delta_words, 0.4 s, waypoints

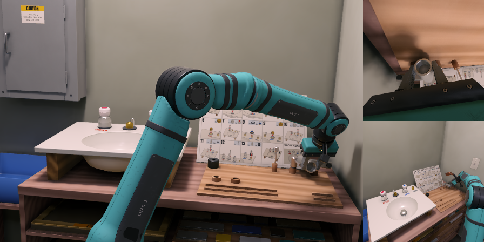R 465 452 1416, -5 85 52, -100 0 -10, 41. Base. Camera 1328, 1 21 98, 100 -3 0

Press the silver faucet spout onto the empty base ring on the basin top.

R right 1 up 4 tipaway 1 close 11 B500500500
